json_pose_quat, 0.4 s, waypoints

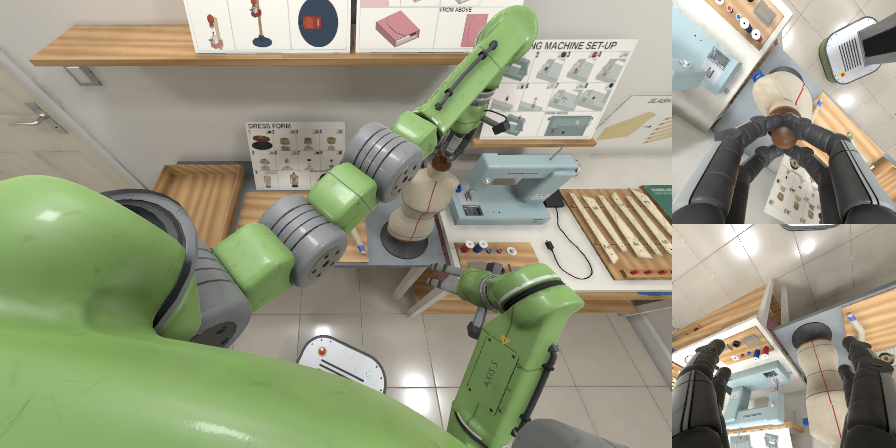R 371 -182 1101, 37 0 -93, 0 100 0, 126, tips 18 -74 147, 18 74 147, -18 74 147, -18 -74 147. L 652 -45 1221, 0 0 -100, -90 44 0, 0, tips 20 5 145, 18 -8 145, -18 -6 145, -18 7 146. Base. Camera 96 26 1658, 48 21 -85, 40 -92 0
{"right": {"position": [0.371, -0.182, 1.101], "rotation": [0.191, 0.000, 0.982, 0.001], "gripper": 0.126, "thumb": [0.018, -0.074, 0.147], "index": [0.018, 0.074, 0.147], "middle": [-0.018, 0.074, 0.147], "ring": [-0.018, -0.074, 0.147]}, "left": {"position": [0.652, -0.045, 1.221], "rotation": [0.001, 0.527, -0.850, 0.002], "gripper": 0.000, "thumb": [0.020, 0.005, 0.145], "index": [0.018, -0.008, 0.145], "middle": [-0.018, -0.006, 0.145], "ring": [-0.018, 0.007, 0.146]}, "base": [0.000, 0.000, 0.000]}

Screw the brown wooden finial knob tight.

{"left": {"rotation": [0.002, 0.105, -0.995, 0.000], "gripper": 0.001, "thumb": [0.019, -0.003, 0.141], "index": [0.018, 0.006, 0.139], "middle": [-0.018, 0.008, 0.139], "ring": [-0.018, -0.006, 0.140]}}
